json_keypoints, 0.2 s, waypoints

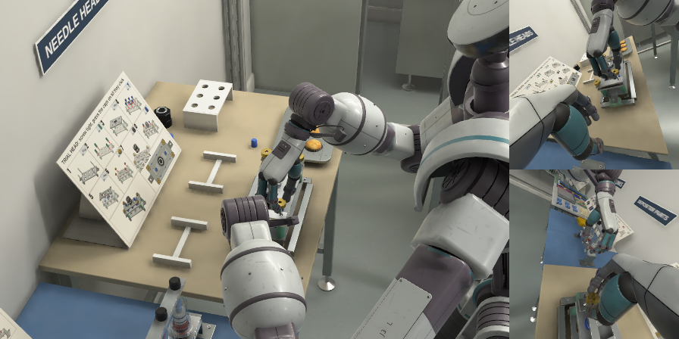R 470 -38 162, 2 0 -100, 48 88 0, 19, tips 21 37 153, 34 77 155, 9 76 154. L 489 160 163, 0 1 -100, -59 80 0, 38, tips 21 -29 153, 34 -87 155, 9 -87 154. Base. Camera 41 1201 1349, 28 -72 -64, -94 -35 -3
{"right": {"points": [467.9, -37.7, 281.5, 460.3, -55.3, 161.5, 479.3, -21.0, 161.6], "thumb": [21.4, 37.0, 152.9], "index": [34.2, 77.2, 154.6], "middle": [9.3, 75.9, 154.3]}, "left": {"points": [488.4, 158.8, 283.3, 471.6, 182.8, 163.4, 505.8, 136.4, 163.2], "thumb": [21.1, -29.0, 153.0], "index": [33.6, -87.0, 154.6], "middle": [8.5, -87.1, 154.4]}, "base": [0.0, 0.0, 0.000]}

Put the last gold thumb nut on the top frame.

{"right": {"points": [465.7, -37.3, 277.5, 461.6, -48.5, 157.5, 473.5, -27.0, 157.6], "thumb": [23.0, 49.7, 149.4], "index": [32.8, 70.8, 152.8], "middle": [8.9, 69.9, 152.0]}, "left": {"points": [488.2, 158.7, 283.4, 471.4, 182.9, 163.5, 505.7, 136.2, 163.3], "thumb": [21.3, -29.3, 153.0], "index": [33.6, -86.3, 154.6], "middle": [8.5, -86.8, 154.3]}, "base": [0.0, -0.1, 0.000]}
